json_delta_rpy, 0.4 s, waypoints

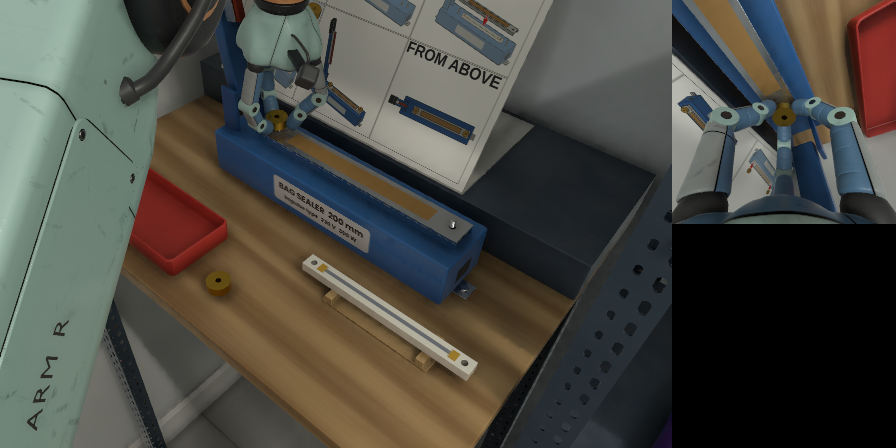R 622 85 102, 3 7 -100, -14 99 7, 22, tips 0 -19 146, 17 9 146, -17 10 146. Base. Camera 48 -141 517, 70 17 -70, 28 -96 4

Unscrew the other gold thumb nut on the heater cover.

{"arm": {"position": {"x": 0.0, "y": 1.1, "z": 0.2}, "rotation": {"roll": -2.5, "pitch": -2.6, "yaw": 49.9}, "grip": 0.05, "thumb": {"thumb_x": 0.0, "thumb_y": 11.1, "thumb_z": -4.7}, "index": {"index_x": -13.0, "index_y": -6.8, "index_z": -6.4}, "middle": {"middle_x": 12.9, "middle_y": -8.3, "middle_z": -7.1}}, "base": {"forward": 0.2, "left": -0.2, "turn_left": 0.0}}
